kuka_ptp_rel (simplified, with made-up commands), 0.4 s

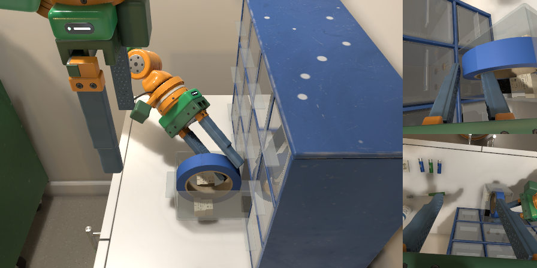R joints 120 6 -95 72 -61 97 -113, 362 -6 294, 0 0 -100, 0 100 0, 80. L joints 53 52 -82 88 104 -8 76, 496 105 100, 63 -61 -48, -60 0 -80, 29. Torso joints 823. Camera 436 -254 526, 3 72 -70, 100 -3 2

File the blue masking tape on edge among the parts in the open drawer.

R: PTP_REL {A1 0.03, A2 -0.01, A3 0.01, A4 0.06, A5 0.02, A6 -0.01, A7 0.07}
L: PTP_REL {A1 0.78, A2 2.80, A3 -1.06, A4 3.08, A5 -0.85, A6 0.51, A7 1.71}
L: GRIP(28.5)
